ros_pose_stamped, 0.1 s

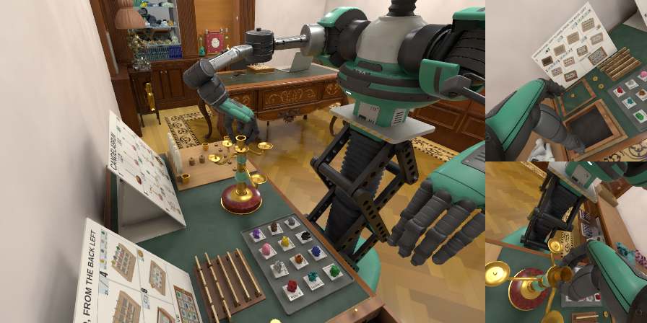R 471 -57 243, -1 0 -100, -94 35 1, 22, tips 15 28 124, 23 65 125, 6 65 125, -10 43 57, -22 42 52. L 395 430 314, 0 1 -100, -100 0 0, 96, tips 15 12 123, 21 -106 124, 4 -106 125, -13 -107 122, -28 -104 102. Base. Camera 734 544 579, -34 -77 -53, -91 41 0
right_pose: {position: {x: 0.4708, y: -0.0574, z: 0.2430}, orientation: {x: 0.572, y: -0.820, z: -0.002, w: 0.005}}
right_gripper: {position: 0.0223}
right_thumb: {thumb_x: 0.0150, thumb_y: 0.0277, thumb_z: 0.1242}
right_index: {index_x: 0.0234, index_y: 0.0647, index_z: 0.1254}
right_middle: {middle_x: 0.0060, middle_y: 0.0653, middle_z: 0.1254}
right_ring: {ring_x: -0.0100, ring_y: 0.0429, ring_z: 0.0569}
right_little: {little_x: -0.0216, little_y: 0.0415, little_z: 0.0518}
left_pose: {position: {x: 0.3949, y: 0.4298, z: 0.3144}, orientation: {x: -0.707, y: 0.708, z: 0.003, w: 0.002}}
left_gripper: {position: 0.0960}
left_thumb: {thumb_x: 0.0151, thumb_y: 0.0120, thumb_z: 0.1231}
left_index: {index_x: 0.0211, index_y: -0.1057, index_z: 0.1242}
left_middle: {middle_x: 0.0040, middle_y: -0.1062, middle_z: 0.1253}
left_ring: {ring_x: -0.0125, ring_y: -0.1069, ring_z: 0.1215}
left_little: {little_x: -0.0281, little_y: -0.1044, little_z: 0.1022}
base: {forward: 0.0000, left: 0.0000, turn_left: 0.000}

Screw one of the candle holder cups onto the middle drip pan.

right_pose: {position: {x: 0.4712, y: -0.0572, z: 0.2356}, orientation: {x: 0.572, y: -0.820, z: -0.001, w: 0.003}}
right_gripper: {position: 0.0071}
right_thumb: {thumb_x: 0.0150, thumb_y: 0.0355, thumb_z: 0.1223}
right_index: {index_x: 0.0232, index_y: 0.0611, index_z: 0.1244}
right_middle: {middle_x: 0.0060, middle_y: 0.0618, middle_z: 0.1240}
right_ring: {ring_x: -0.0101, ring_y: 0.0430, ring_z: 0.0563}
right_little: {little_x: -0.0211, little_y: 0.0406, little_z: 0.0515}
left_pose: {position: {x: 0.3947, y: 0.4297, z: 0.3146}, orientation: {x: -0.707, y: 0.708, z: 0.003, w: 0.002}}
